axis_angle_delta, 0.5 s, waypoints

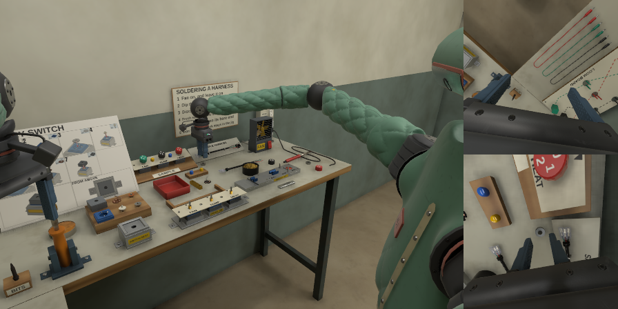R 840 -568 53, 0 1 -100, 82 -58 0, 32. L 754 311 262, 0 0 -100, 0 100 0, 110. Base. Camera 324 563 535, 30 -88 -37, -95 -31 -1

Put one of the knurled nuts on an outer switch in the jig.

right position: 0.0 0.1 -0.5; rotation: 0.02 -0.60 0.80 0.2
left position: 0.0 0.0 0.0; rotation: -0.98 0.21 0.06 0.1
base: 0.0 0.0 0.0
